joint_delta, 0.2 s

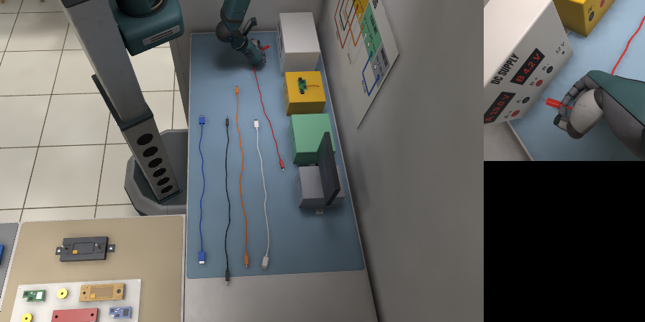R joints 8 77 124 -57 112, 471 -30 34, 73 46 -50, 2 -75 -66, 0, tips 18 36 106, 18 56 109, 7 45 62. Torso joints 847. Base. Camera -171 -873 1076, 26 39 -88, 85 -53 1

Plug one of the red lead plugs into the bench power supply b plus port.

R496487500533608500t500507496i502491494m500500501 B500500500
